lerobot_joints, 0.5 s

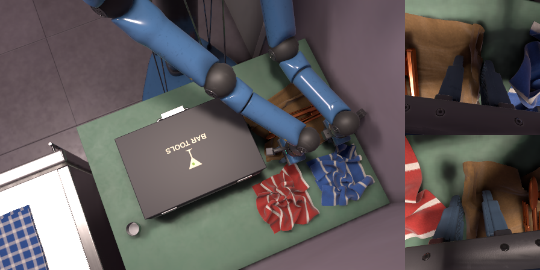R joints -38 55 25 -6 -86 -52, 563 137 14, -2 -15 -99, -100 -2 3, 29. L joints 10 23 82 -7 -105 -102, 560 331 14, -2 12 -99, 100 1 -2, 27. Torso joints 622. Base. Camera 674 -210 1339, -21 8 -97, 37 93 0
{"right_j1.pos": -38.4, "right_j2.pos": 54.8, "right_j3.pos": 25.0, "right_j4.pos": -6.1, "right_j5.pos": -86.4, "right_j6.pos": -52.0, "right_grip.pos": 31, "left_j1.pos": 10.3, "left_j2.pos": 23.3, "left_j3.pos": 81.9, "left_j4.pos": -7.5, "left_j5.pos": -105.0, "left_j6.pos": -101.6, "left_grip.pos": 29, "t1.pos": 622.4, "forward.pos": 0.0, "left.pos": 0.0, "turn_left.pos": 0.0}

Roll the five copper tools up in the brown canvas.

{"right_j1.pos": -38.8, "right_j2.pos": 52.1, "right_j3.pos": 30.0, "right_j4.pos": -6.0, "right_j5.pos": -88.8, "right_j6.pos": -51.8, "right_grip.pos": 20, "left_j1.pos": 10.5, "left_j2.pos": 22.3, "left_j3.pos": 83.1, "left_j4.pos": -7.6, "left_j5.pos": -105.4, "left_j6.pos": -101.8, "left_grip.pos": 19, "t1.pos": 622.2, "forward.pos": -0.1, "left.pos": 0.0, "turn_left.pos": 0.0}
